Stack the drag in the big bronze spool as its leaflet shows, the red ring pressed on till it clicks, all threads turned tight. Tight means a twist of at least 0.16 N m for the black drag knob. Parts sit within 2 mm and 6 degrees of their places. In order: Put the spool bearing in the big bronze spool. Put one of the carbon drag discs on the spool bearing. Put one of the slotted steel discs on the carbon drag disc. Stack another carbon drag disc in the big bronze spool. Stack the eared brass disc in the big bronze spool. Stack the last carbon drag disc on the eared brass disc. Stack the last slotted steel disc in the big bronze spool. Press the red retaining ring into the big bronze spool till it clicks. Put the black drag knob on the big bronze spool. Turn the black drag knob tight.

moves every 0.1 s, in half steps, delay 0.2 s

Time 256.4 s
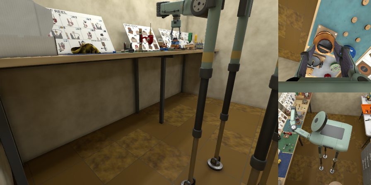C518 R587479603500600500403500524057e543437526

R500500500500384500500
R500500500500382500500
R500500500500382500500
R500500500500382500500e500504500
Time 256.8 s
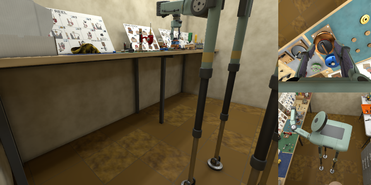C518 R587479603500600500415500447057e544436526

R500500500500380500500
R500500500500382500500
R500498500500384500500
R500498500502382499500
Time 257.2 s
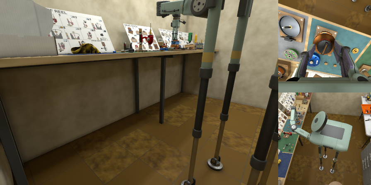C518 R587479603500600500473500404057e544436526

R500500500502382499500
R500502500500382500500
R500500500500382500500
R500500500500382500500
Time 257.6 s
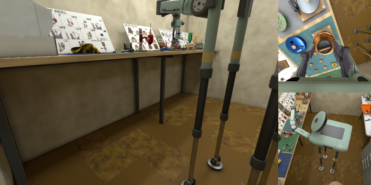C518 R587479603500600500562500421057e543434526

R500500500500382500500
R500500500500384500500
R500500500500382500500
R499500498500384500500
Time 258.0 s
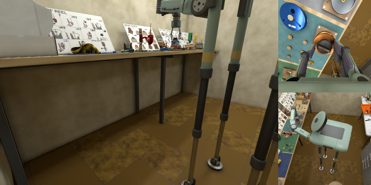C518 R587479603500600500600500494057e544433525

R500500500500384500500
R500500500500382500500
R500498500500384500500
R500498500500382500500
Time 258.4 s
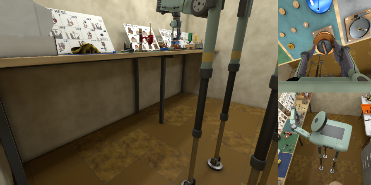C518 R587479603500600500572500569057e544431525

R500500500500384500500
R500500500500408500500
R500500500500452500500
hold
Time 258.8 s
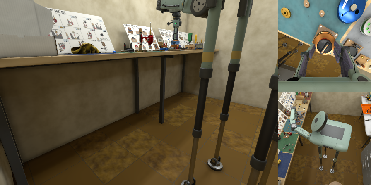C518 R587479603500600500514500599057e544428524

hold
hold
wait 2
R500502500
hold
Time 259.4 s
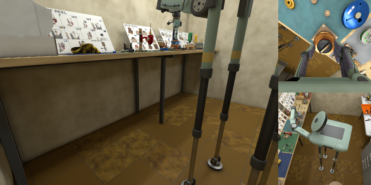C518 R587479603500600500507500600057e544428524

hold
hold
R500500500500500500481
hold
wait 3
